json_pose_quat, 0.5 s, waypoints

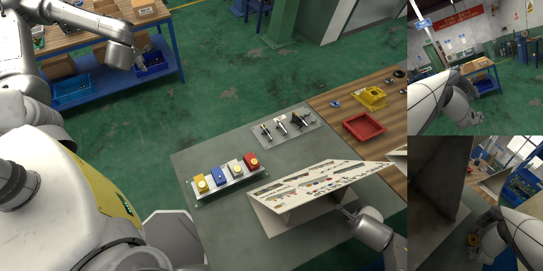R 681 -550 11, 0 0 -100, 97 -25 0, 32, tips 15 27 134, 25 76 135, 7 76 135, -11 43 70. L 499 420 360, 35 15 -93, -25 -94 -24, 33, tips 15 -26 134, 26 -75 135, 7 -75 135, -11 -43 71. Base. Camera 216 -300 880, 33 44 -84, 71 -70 -9
{"right": {"position": [0.681, -0.550, 0.011], "rotation": [0.001, 0.791, 0.612, 0.001], "gripper": 0.032, "thumb": [0.015, 0.027, 0.134], "index": [0.025, 0.076, 0.135], "middle": [0.007, 0.076, 0.135], "ring": [-0.011, 0.043, 0.070]}, "left": {"position": [0.499, 0.420, 0.360], "rotation": [0.102, -0.971, 0.144, -0.163], "gripper": 0.033, "thumb": [0.015, -0.026, 0.134], "index": [0.026, -0.075, 0.135], "middle": [0.007, -0.075, 0.135], "ring": [-0.011, -0.043, 0.071]}, "base": [0.000, 0.000, 0.000]}

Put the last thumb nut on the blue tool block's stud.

{"right": {"position": [0.681, -0.550, 0.010], "rotation": [0.000, 0.790, 0.612, 0.000], "gripper": 0.027, "thumb": [0.015, 0.029, 0.134], "index": [0.025, 0.072, 0.135], "middle": [0.007, 0.072, 0.135], "ring": [-0.011, 0.044, 0.071]}, "left": {"position": [0.500, 0.420, 0.360], "thumb": [0.014, -0.027, 0.134], "index": [0.026, -0.076, 0.135], "ring": [-0.011, -0.044, 0.071]}}
